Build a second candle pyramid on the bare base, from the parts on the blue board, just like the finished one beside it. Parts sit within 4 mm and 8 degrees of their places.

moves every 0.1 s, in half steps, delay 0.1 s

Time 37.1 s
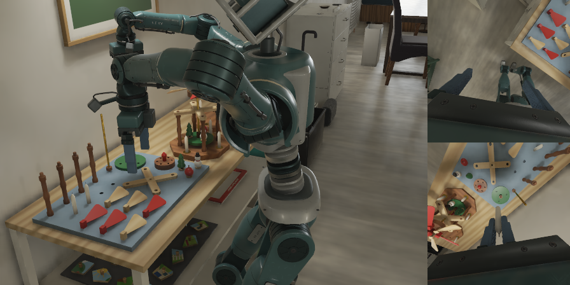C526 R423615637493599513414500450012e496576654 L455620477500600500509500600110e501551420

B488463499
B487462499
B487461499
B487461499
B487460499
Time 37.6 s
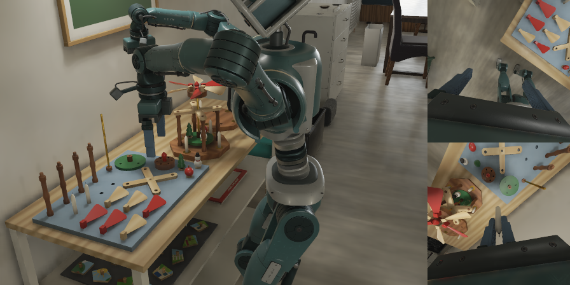C526 R431615656493599513414500450012e504576673 L464620496500600500509500600110e509551439

B486459499
B486459499
B486459499
B487459499
B487459499
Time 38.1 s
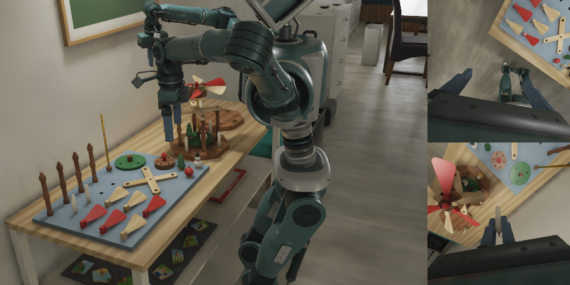C526 R441615677493599513413500450012e514576694 L473620517500600500510500600110e518551460

B487460499
B486460499
B487461499
B487462499
R498500500 B488464499
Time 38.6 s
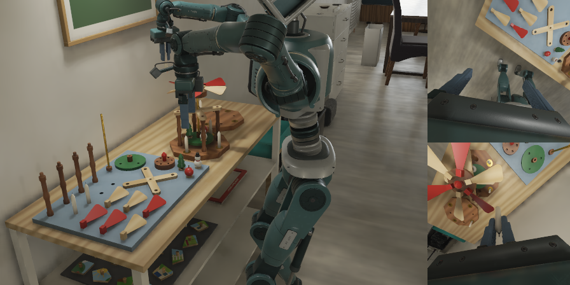C526 R451615698493599513413500450012e524576715 L482620538500600500510500599110e527551480

B488465499
B489466499
B490468499
B490470499
B490472499
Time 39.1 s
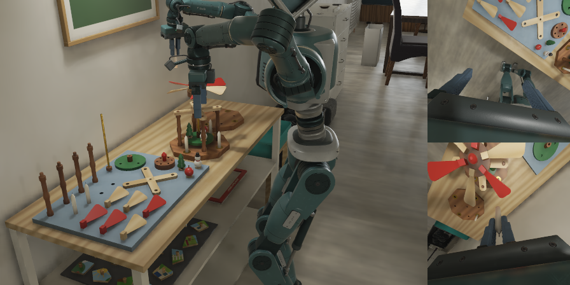C526 R459615716493599513413500451012e532576733 L490620556500600500511500599110e535551498

B491474499
B492476499
B493478499
B494481500
B495483500
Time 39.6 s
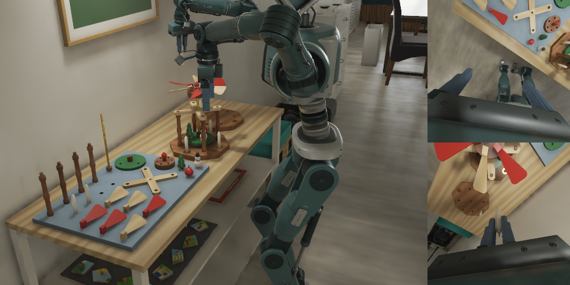C526 R466615729493599513413500451012e539576746 L496620569500600500511500599110e540551511

B495486500
B496488499
B497491500
B498494500
B499497500
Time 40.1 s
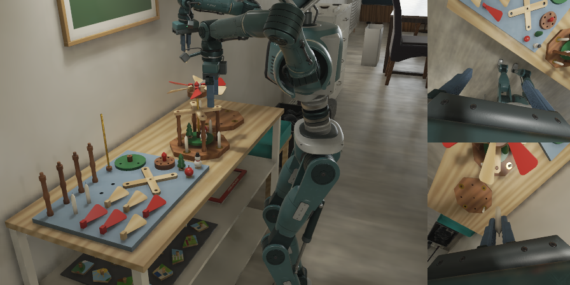C526 R469615736493599513413500451012e542576753 L499620576500600500511500599110e543551518

hold
hold
R516520514500510500500
R534544532500522500500
R551568550500534500500
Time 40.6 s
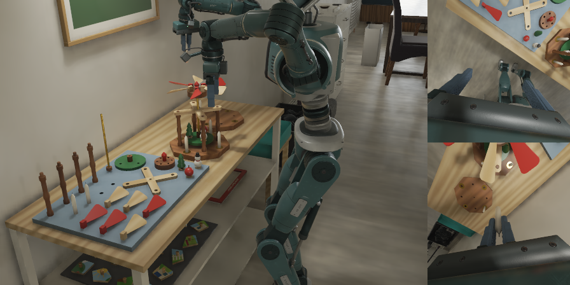C526 R470616738493599513412500453012e543577754 L499620577500600500511500599110e544551519

R560580557500542500500
R566588560500546500500
R568588562500546500500
R566586562498544500500
R566586560500544500500
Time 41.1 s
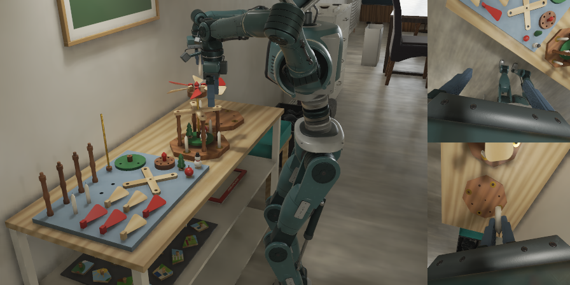C526 R486637753498599515401500489012e559587763 L499620577500600500511500599110e544551519

R566586560500546500500
R568586560500546500500
R568588562500544500500
R566588560500544500500
R566588560500544500500
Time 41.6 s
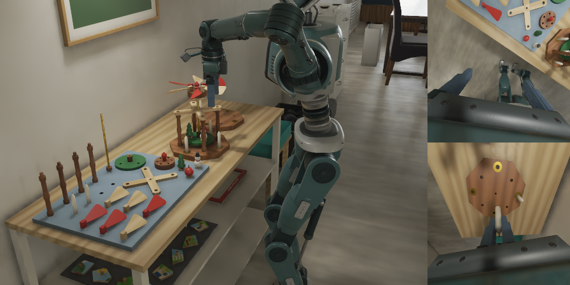C526 R503660769504599514404500529012e575595767 L499620577500600500511500599110e544551519

R564586558500544500500
R562590557500544500500
R553592550500538500500
R534584532500524500500
R514568512
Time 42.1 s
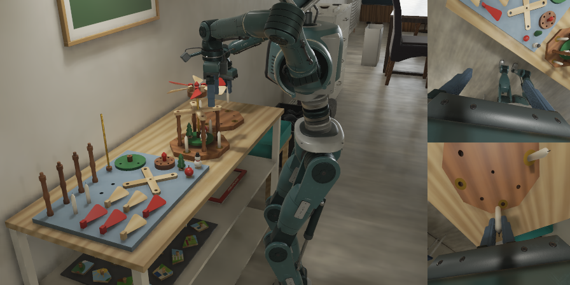C526 R519684784509599510423500564012e581599768 L499620577500600500511500599110e544551519

R502540502
R500514500
hold
hold
hold
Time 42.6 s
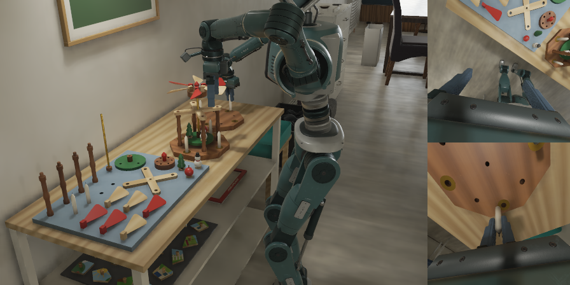C526 R521694786509599510426500567012e578600767 L499620577500600500511500599110e544551519

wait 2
R498500500
R494502503e490496501
R491504507e486494500
R489502507
R491502507
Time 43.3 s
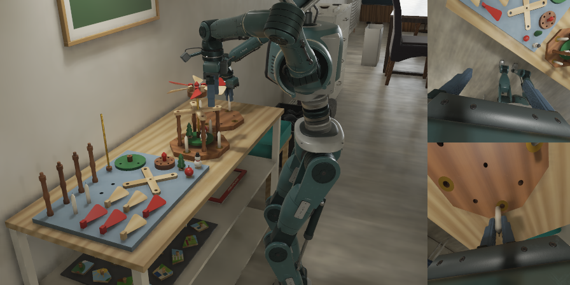C526 R520694787509599510426500567012e577600767 L499620577500600500511500599110e544551519

R493504507
R491504507
R493504507
R497506504
R498510500
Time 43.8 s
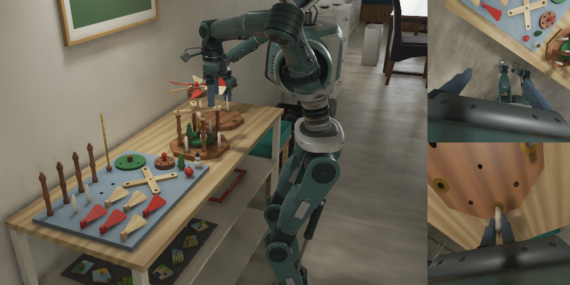C526 R518695789509599510426500567012e573600767 L499620577500600500511500599110e544551519

R500512498
R500512500
R500514500
R500514500
R500514500
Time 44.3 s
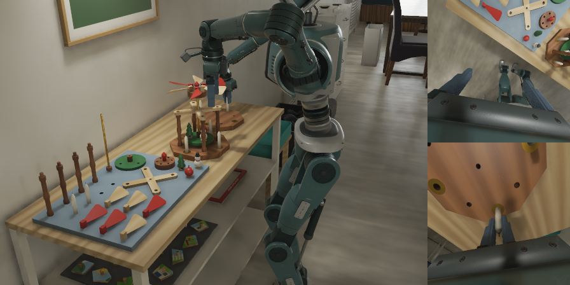C526 R518698789509599510426500567012e572601767 L499620577500600500511500599110e544551519

R500514500
R502514500
R502510500
hold
hold
R500502502500500500500
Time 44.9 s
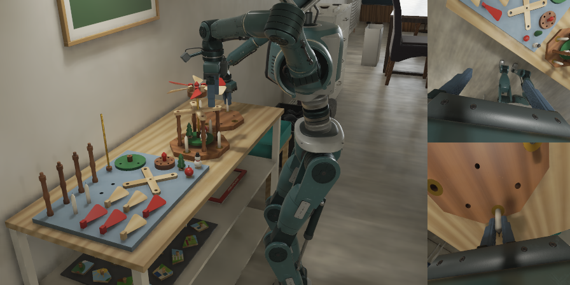C526 R518700789509599511426500567012e571602766 L499620577500600500511500599110e544551519

hold
hold
hold
R500500500
hold
hold
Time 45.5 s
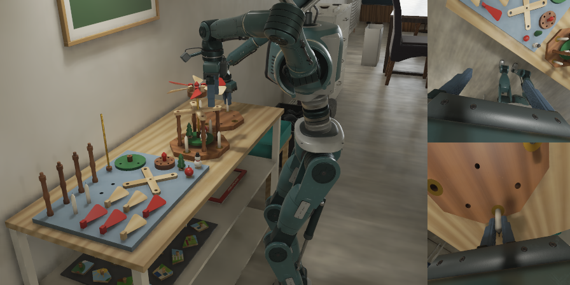C526 R518700789509599511426500567012e571602767 L499620577500600500511500599110e544551519

hold
R500500500500500500512
hold
hold
hold
R500498500
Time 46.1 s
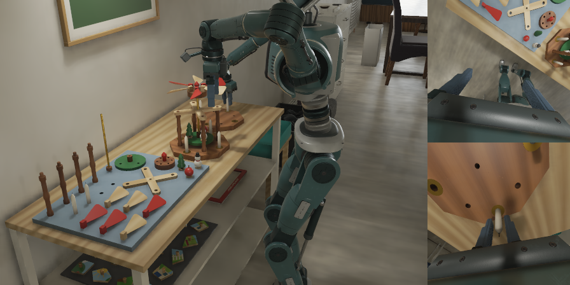C526 R518700789509599511426500567024e571601767 L499620577500600500511500599110e544551519

R500476500
R498448498
R487420494498508502500
R470402486495516505500
R444400475491530509500
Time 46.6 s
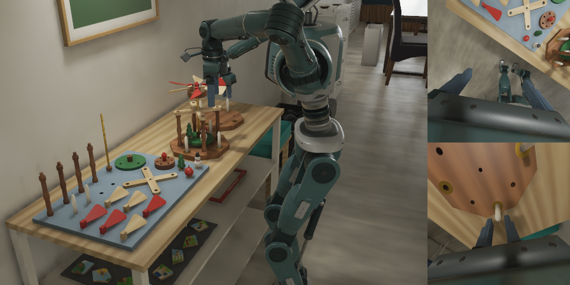C526 R516687788508599509428499570024e575599767 L499620577500600500511500599110e544551519

R423408464490542513500
R410414459490548515500
R408416459490548517500
R408414461490548517500
R408414461492548519500e459476491
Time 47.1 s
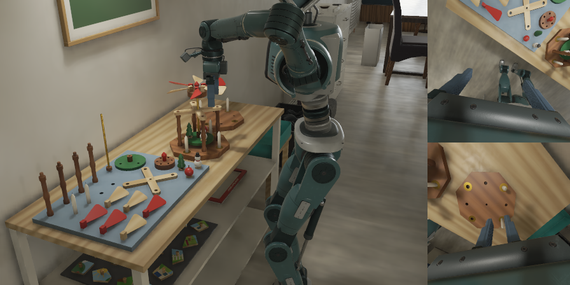C526 R495663778496600499460499592024e571596767 L499620577500600500511500599110e544551519

R406414462495548521500e456470489
R409414463497548521500e454472488
R422424470498542518500
R436440476500534514500
R462466487499520510500
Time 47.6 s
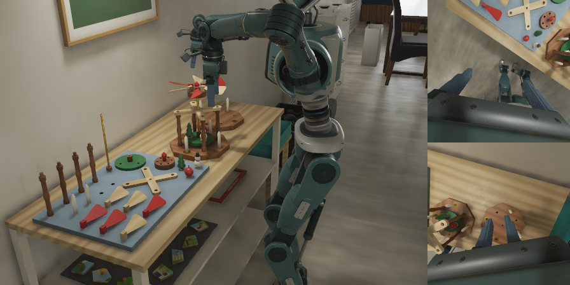C526 R473642769479598500500500600024e560589764 L499620577500600500511500599110e544551519

R485486494
hold
hold
R500502500
B502503503
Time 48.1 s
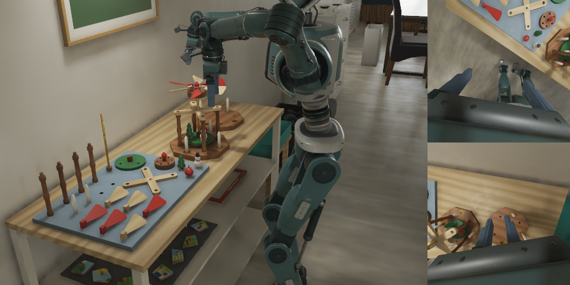C526 R469638767476597501506500600024e557588763 L499620577500600500511500599110e544551519

B505509510
B508517519
B511524527
B514529533
B516533536
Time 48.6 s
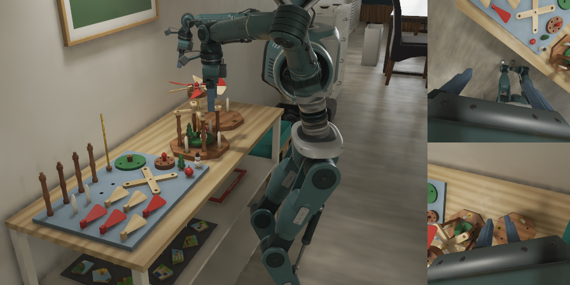C526 R457639752476597499500501600024e547588755 L498620564500600500505500600110e546551511

B516534538
B516534538
B515531535
B513527530
B510521524
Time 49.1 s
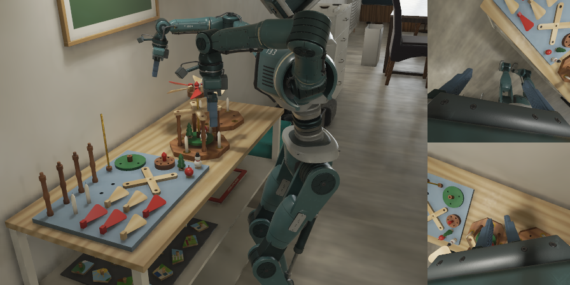C526 R432639717476597496486500599024e521588732 L498620536500600500491500600110e553551489

B507515517
R502500502500500500500
B501502503
B502502503
B504505506
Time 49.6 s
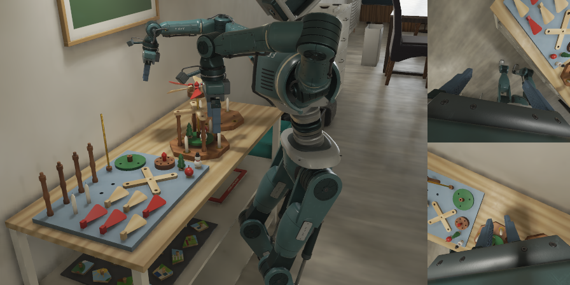C526 R425639705477597496482500598024e512588722 L499620528500600500487500599110e556551481

B506506508
B506506509
B504505507
B502503503
hold
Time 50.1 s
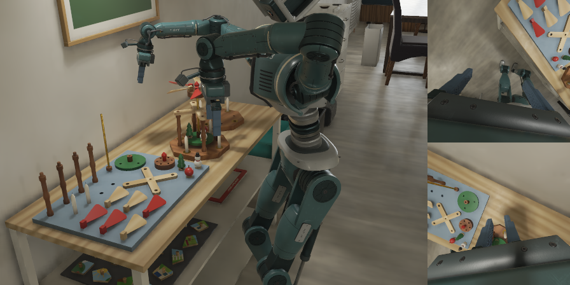C526 R420639698477597495479500598024e507588717 L499620523500600500485500599110e557551478

hold
hold
hold
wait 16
B501501501
B504505507
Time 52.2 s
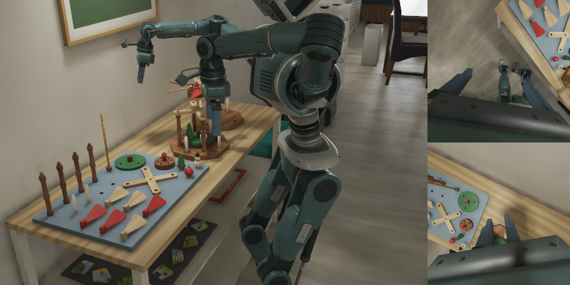C526 R420639698477597495479500598024e506588717 L499620522500600500485500599110e557551478

B509513516
B514521525
B518528533
B520532538
B521533540
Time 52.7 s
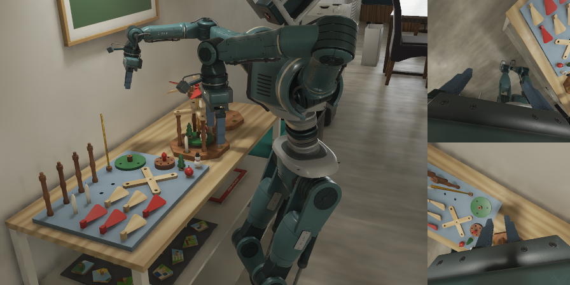C526 R408639675477597493471500596024e495588704 L501620506500600499477500597110e562551469

B521532538
B519529535
B515524528
B510516520
B505508510
